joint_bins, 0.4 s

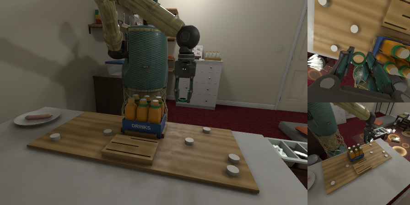R joints 125 2 48 88 -47 -58 78, 745 148 188, 1 1 -100, -30 -95 -1, 34. Torso joints 559. Camera 1374 -22 373, -95 7 -32, 7 100 3

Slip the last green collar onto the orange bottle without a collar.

143 158 121 154 124 128 118 0 128
